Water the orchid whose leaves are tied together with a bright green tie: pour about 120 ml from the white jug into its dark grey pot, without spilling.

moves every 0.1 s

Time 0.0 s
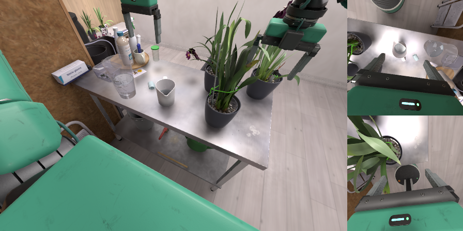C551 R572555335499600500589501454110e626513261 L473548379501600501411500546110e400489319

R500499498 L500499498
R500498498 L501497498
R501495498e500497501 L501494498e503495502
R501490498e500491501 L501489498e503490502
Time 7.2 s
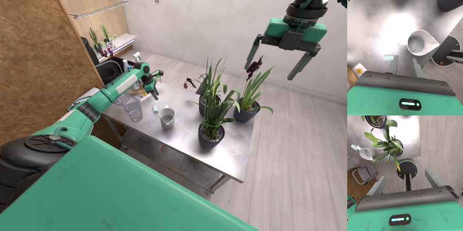C551 R571555335500600500589500454110e626513261 L473651412532595499501499400036e404605332

L517512521500490499500
L509505511501494500500
hold
hold
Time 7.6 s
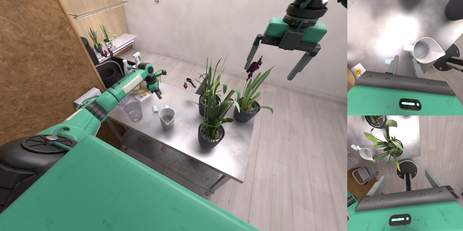C551 R571555335499600500589500454110e626513261 L476654417532595502508499400036e411606335

hold
hold
hold
hold
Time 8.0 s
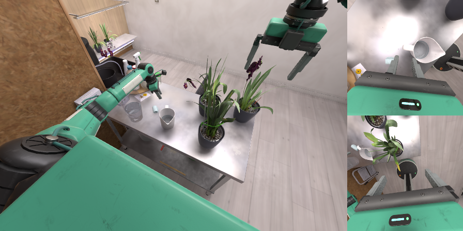C551 R571555335499600500589500454110e626513261 L476654417532595502508499400036e411606335

L501497498
hold
hold
hold
hold
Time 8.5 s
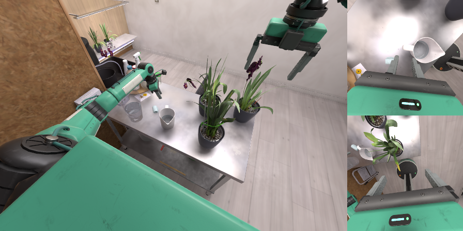C551 R571555335499600500589500454110e626513261 L476653417532595502508499400036e411606335

L501505499
L501512500
L502521500500500501500
L502527502500500502500
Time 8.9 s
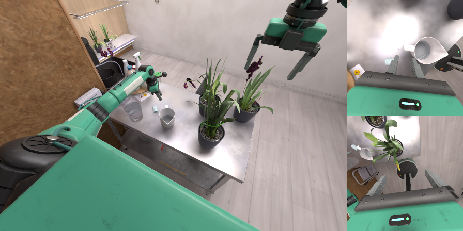C551 R571555335499600500589500454110e626513261 L477659417532595502508499400036e413608335

L502531503500500502500
L502532503500500502500
L502533502
L503533502e519504503
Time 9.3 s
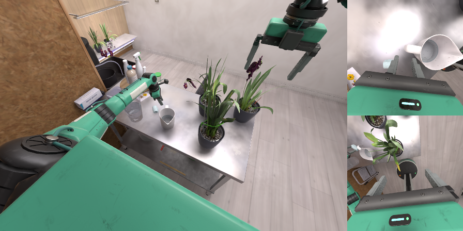C551 R571555335499600500589500454110e626513261 L477673419529596501508499400036e420611335

L506531501501500498500
L509526500501500494500
L510519498501500492500
L508511499501499492500
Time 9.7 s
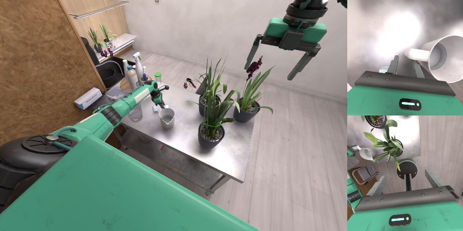C551 R571555335499600500589500454110e626513261 L481686420536593502508499400036e425614334

L507506499501499493500
L507504499501500494500
L507504499501500494500
L508504499501500494500
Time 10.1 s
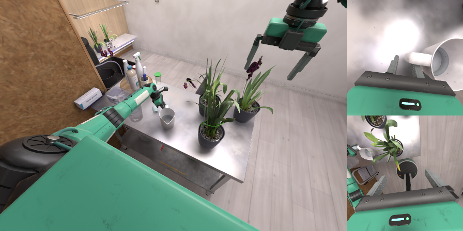C551 R571555335499600500589500454110e626513261 L484688420545589503508499400036e428616333

L508504498501500494500
L507502498501500495500
L504501498
L501499499500500499500
